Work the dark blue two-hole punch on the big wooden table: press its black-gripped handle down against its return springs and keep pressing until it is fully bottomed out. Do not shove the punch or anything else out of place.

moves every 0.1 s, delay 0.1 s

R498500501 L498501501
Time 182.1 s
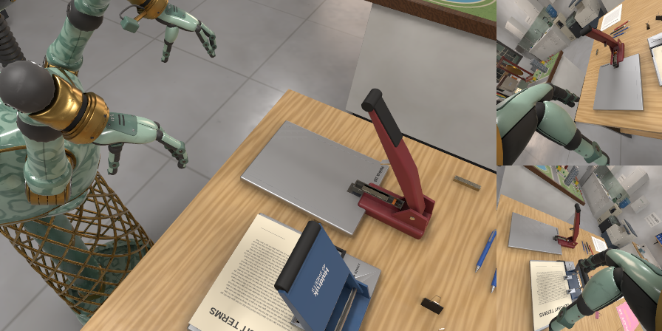C552 R460616345500600500598500522081t513490603i518589604m503590605e416612365 L466629429500600500402500478081t513510603i518411604m503411605e408620452

Rt506503501i500503499m500501500
Rt531522501i501508497m500508499
Rt549548489i503521488m500519496 L497501502
Rt543570472i504527481m500530487
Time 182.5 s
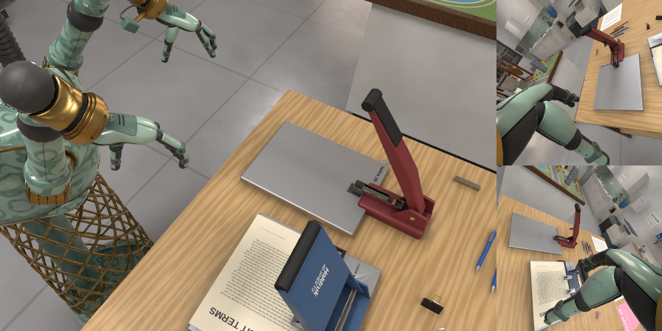C552 R460616345500600500598500522081t531499605i518593602m503594605e416612365 L466629429500600500402500478081t513510603i518411604m503411605e409620451

Rt511576460i504523481m500529483
Rt488557467i502514486m500516489
Ri501505494m500508492
Rt489511493m500505495
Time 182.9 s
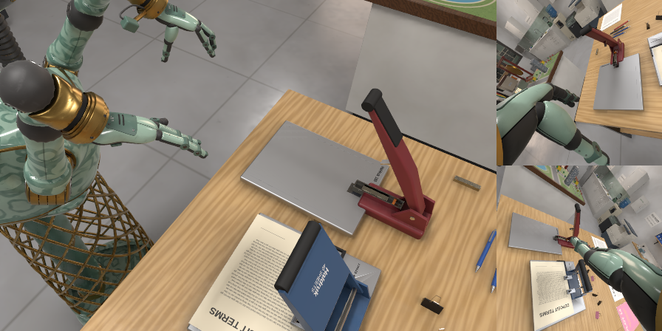C552 R460616345500600500598500522028t557580566i522618585m503624590e416612365 L466629429500600500402500478081t513510603i518411604m503411605e408620452

Rt493504499i500502497
R503504500500501499500
R509509499501502498500
R518515498501503496500
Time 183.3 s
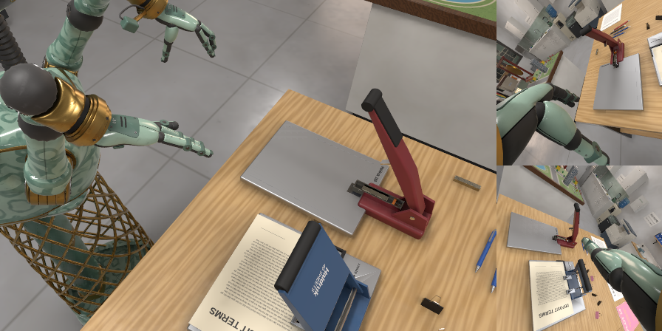C552 R461617345501600500598499521024t548587563i522618585m503629585e416612366 L466629429500600500402500478081t513510603i518411604m503411605e408620452

R526520497502504495500
R531525496502505494500
R533528495502506493500
R534529494503507493500
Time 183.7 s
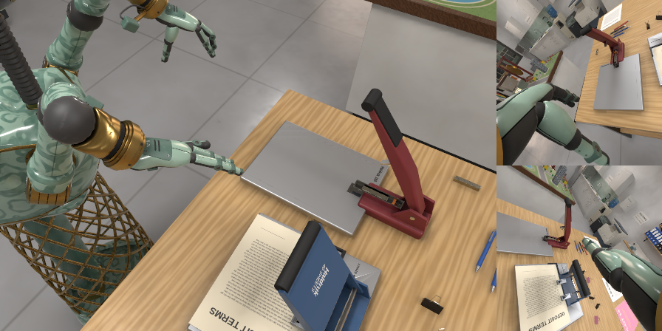C552 R474626343508600503599491515024t547587563i522618585m503629585e421614371 L466629429500600500402500478081t513510603i518411604m503411605e409620452

R534529494503507492500
R534529495503508492500
R533529495503508492500
R533530495503508491500
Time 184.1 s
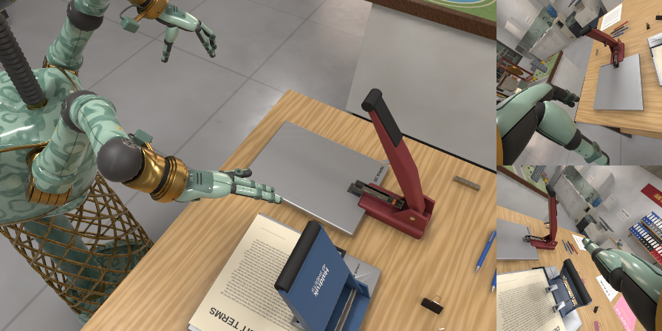C552 R490639340519598507598481503024t547587563i522618585m503629585e428618375 L466629429500600500402500478081t513510603i518411604m503411605e408620452

R533531495504508490500
R532532495504509489500
R531532495504510489500
R529530496504509490500
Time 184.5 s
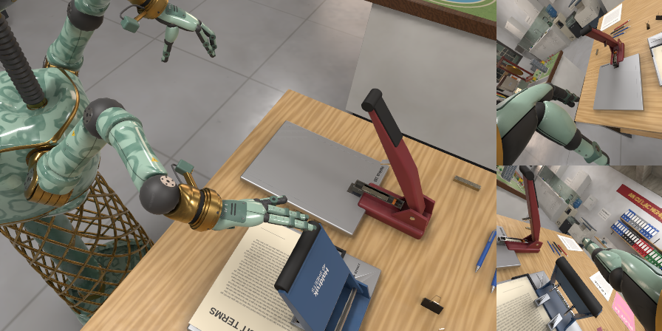C552 R505653337534594509594467489024t547587563i522618585m503629585e435623377 L466629429500600500402500478081t513510603i518411604m503411605e408619452

R525528497503507492500
R519524498502505494500
R514518499
R508510500
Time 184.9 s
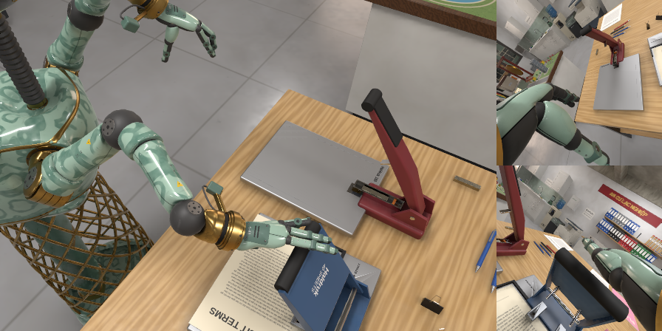C552 R516665335544589509588459478024t547587563i522618585m503629585e441630376 L466629429500600500402500478081t513510603i518411604m503411605e408619452

hold
hold
hold
hold
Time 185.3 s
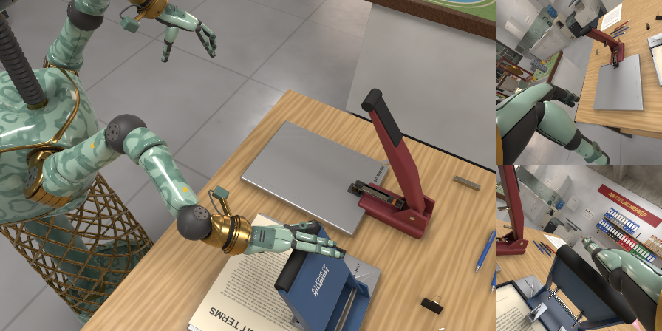C552 R518666335544589509588458478024t547587563i522618585m503629585e442632375 L466629429500600500402500478081t513510603i518411604m503411605e408619452

hold
R497500502
hold
hold
hold
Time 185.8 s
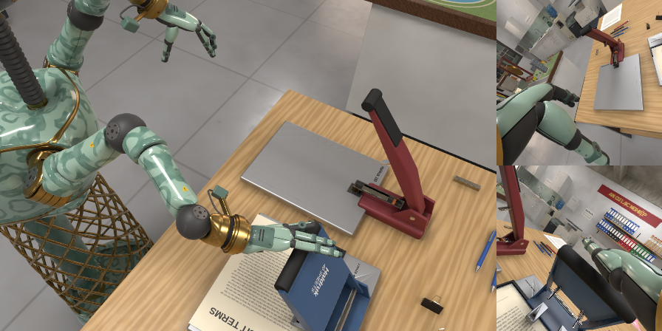C552 R517666335544589509588458478024t547587563i522618585m503629585e442631376 L466629429500600500402500478081t513510603i518411604m503411605e408619452

R495508501
R492517502
R488521505
R485521507
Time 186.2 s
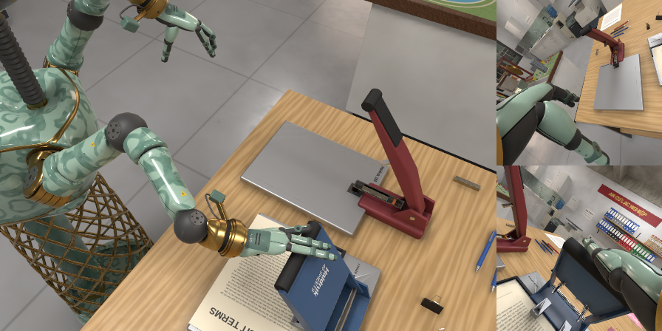C552 R516671336545589509588458478024t547587563i522618584m503629585e442632376 L466629429500600500402500478081t513510603i518411604m503411605e408619452

R480525511
R478531512i500501498
R478537512t500500499
R479543512i500498502e507516513
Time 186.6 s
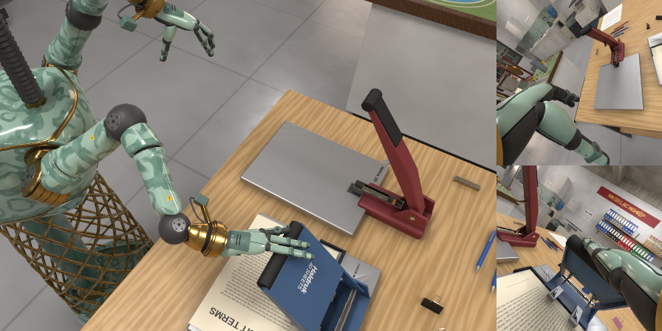C552 R507680340546588508587456479026t547587563i523622580m503629585e442632381 L465629429500600500402500478081t513510603i518411604m503411605e408620451

R482547511i499497502e510521510
R486549508i499497502e512523506
R491548505t500500501i498498501m501499501
R495546503i498497502
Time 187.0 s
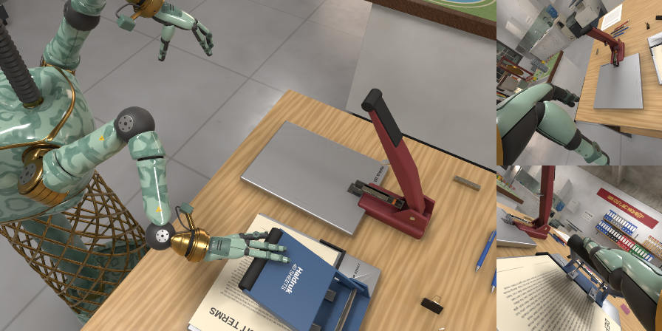C552 R499696345548587508586454479026t547587562i524623579m503629585e445639386 L464629430500600500402500478081t513510603i518411604m503411605e409620451

R499540501i497496503
R501534500i497496503
R501528500i497495503
R502524499m499498502
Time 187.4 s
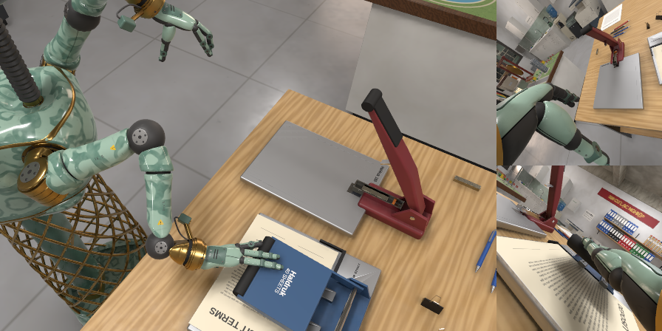C552 R497707346548587508586454479027t548587563i524623578m505630584e449647385 L465629430500600500402500478081t513510603i518411604m503411605e409620451

R504521499t499500500i497496502m499497503
R503519499i497497501m498495507
R503517499t497500501i497496503m498494508
R504516499t497500502i497496505m497493510
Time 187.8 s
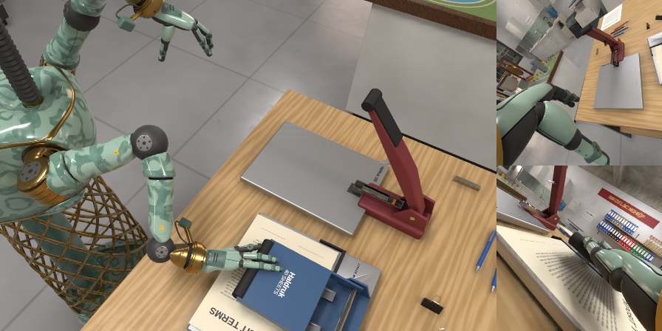C552 R496711346549587507586454480029t549587561i523623576m505634579e450650384 L464629430500600500402500478081t513510603i518411604m503411605e409620451

Rt498500502i497496506m497492510
hold
Rt497500501i497495506m497492510
Rt495501501i497495507
Rm497491510
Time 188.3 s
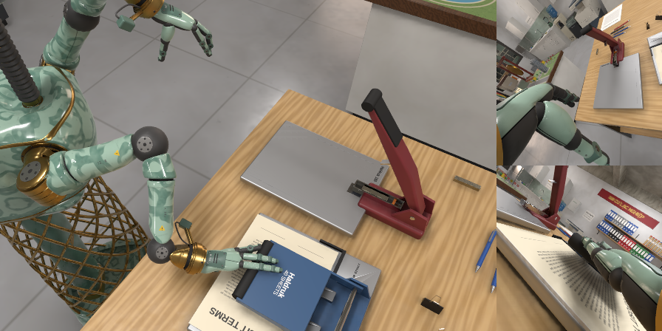C552 R497712346549587507586453480029t549587562i522623577m505633580e450651384 L464629430500600500402500478081t513510603i518411604m503411605e409620451

R504514498t496501502i498494508m497491511
Rm497490512
R503514498m497487515
Rt494501501i498494508m497488513
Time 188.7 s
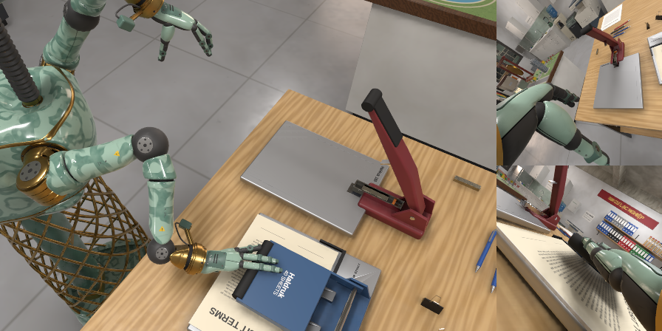C552 R497712346550587507586453480029t549587562i522623577m504633580e450652384 L464629430500600500402500478081t513510603i518411604m503411605e409620451

Rt496501501i498493508m497487514
Rt495501501
R503512499t494501501i498492509m497486515
R503504499i498491510m496485515
R504494498t494502501i499491511m497484516e495487505
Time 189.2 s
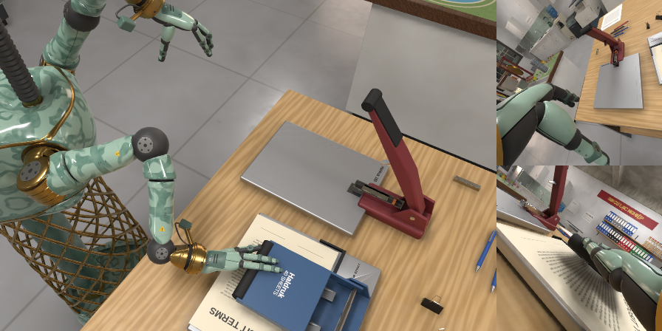C552 R497711347550586507586452480028t548587562i522622579m504632581e450652384 L465630430500600500402500478081t513510603i518411604m503411605e409620450

R505483497m497484516e492480505
R507475496i499491509m497484515e489475504
R510469494i499490509e488473501
R513465493i500495505m498488510e488475498
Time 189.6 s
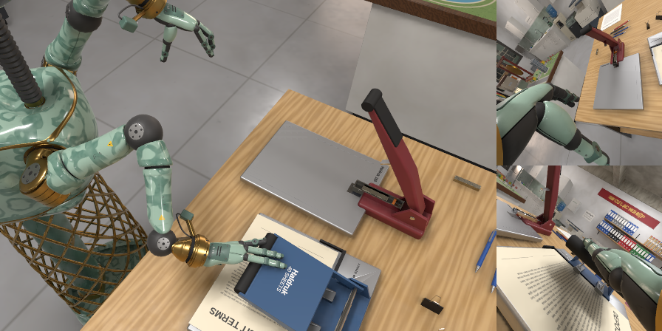C552 R499699345548588508587455479020t546588562i521617586m502624591e447643385 L466630429500600500402500478081t513510603i518411604m503411605e409620450

R516464490i500498502m499491507e490479494
R519465488t496500502i501501500m500495504e493484490
R522466486t496500502i501501499m501499501e496489486
R523466485i501501498m501501499e499494483
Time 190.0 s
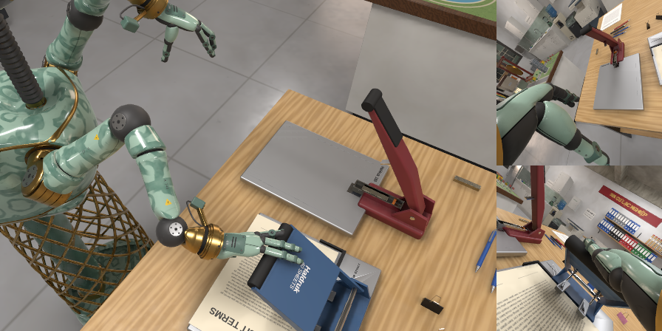C552 R507682341545589509588458479015t545588562i521616587m501615598e443634383 L466629429500600500402500478081t513510603i518411604m503411605e409620452

R518464487t497500502i501500499m502504497
R508460491t499500501i501501498m502507494
R492457497i501502497m501509492 L496500501
R477458503t501500499i501503495m501507493
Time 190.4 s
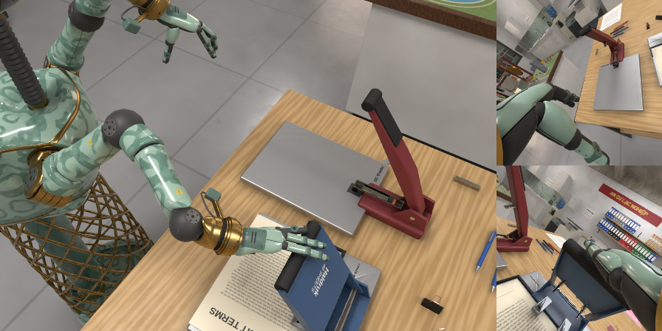C552 R514667335544590509589459479017t543588564i522615588m503620594e441630377 L467629428500600500402500478081t513510603i518411604m503411605e408620451

R466465506t501500499i500505494m500507493
R462474506t502500499i500505494
R467485505t503499499
R476492503
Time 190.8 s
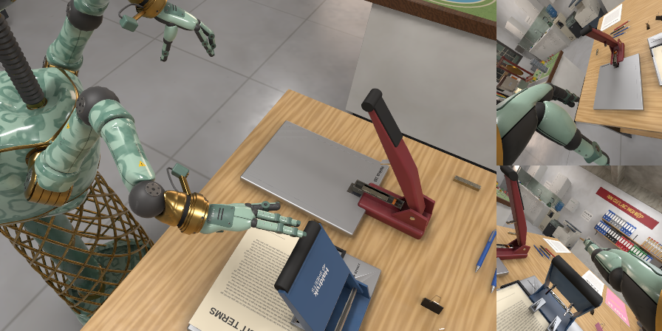C552 R500653338545589509588458478023t544588563i522618585m503628586e431621381 L466629429500600500402500478081t513510603i518411604m503411605e408619452

R487497502
R495499501
Rt501500500
hold
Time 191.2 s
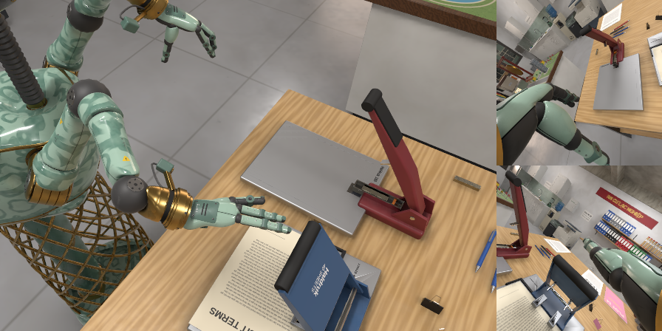C552 R495652338544589509588458478024t546587562i522618585m503629586e427619384 L466629429500600500402500478081t513510603i518411604m503411605e408620451

hold
hold
hold
hold
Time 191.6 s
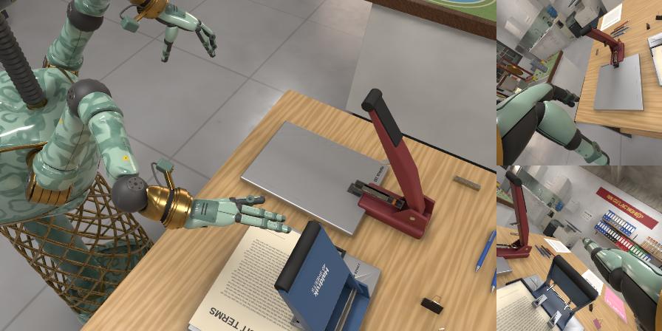C552 R495652338544589509588458478024t547587563i522618585m503629586e427619384 L466629429500600500402500478081t513510603i518411604m503411605e408620451

hold
hold
hold
hold
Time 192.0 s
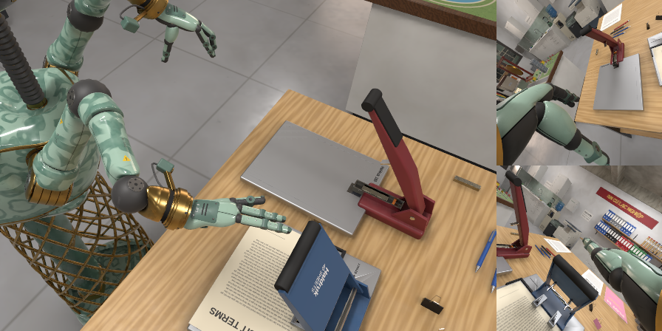C552 R495652338544589509588458478024t547587563i522618585m503629586e427619384 L466629429500600500402500478081t513510603i518411604m503411605e408620451

hold
hold
hold
hold
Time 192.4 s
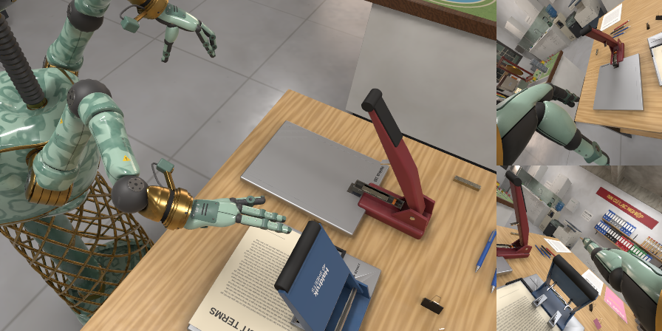C552 R495652338544589509588458478024t547587563i522618585m503629586e427619384 L466629429500600500402500478081t513510603i518411604m503411605e408620451

done
